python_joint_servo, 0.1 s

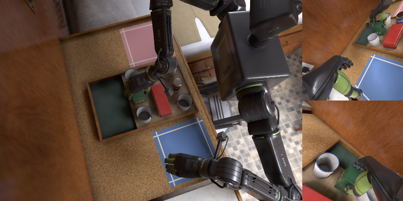R joints 117 6 -116 110 60 -62 103, 458 70 89, 11 2 -99, 96 24 11, 53, tips 15 13 124, 21 81 125, 4 81 125, -12 81 122, -28 77 109. L joints 134 110 -104 135 92 -83 12, 307 377 160, 1 0 -100, -96 27 -1, 79, tips 15 0 124, 21 -93 126, 4 -94 126, -12 -94 122, -28 -95 107. Torso joints 374. Base. Camera 428 395 969, -3 -32 -95, -100 9 0
right.servo_j([2.039, 0.111, -2.032, 1.912, 1.056, -1.075, 1.793])
right.gripper.move(0.053)
right.move_thumb(0.015, 0.013, 0.124)
right.move_index(0.021, 0.081, 0.125)
right.move_middle(0.004, 0.081, 0.125)
right.move_ring(-0.012, 0.081, 0.122)
right.move_little(-0.028, 0.077, 0.109)
left.servo_j([2.338, 1.920, -1.808, 2.351, 1.605, -1.451, 0.206])
left.gripper.move(0.079)
left.move_thumb(0.015, 0.000, 0.124)
left.move_index(0.021, -0.093, 0.126)
left.move_middle(0.004, -0.094, 0.126)
left.move_ring(-0.012, -0.094, 0.122)
left.move_little(-0.028, -0.095, 0.107)
torso.move(0.374)
base.move(0.000, 0.000, 0.000)

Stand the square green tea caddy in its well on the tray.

right.servo_j([2.027, 0.108, -2.037, 1.913, 1.040, -1.077, 1.803])
right.gripper.move(0.039)
right.move_thumb(0.015, 0.032, 0.121)
right.move_index(0.020, 0.071, 0.124)
right.move_middle(0.004, 0.075, 0.124)
right.move_ring(-0.012, 0.078, 0.121)
left.move_index(0.022, -0.094, 0.125)
left.move_little(-0.028, -0.096, 0.107)
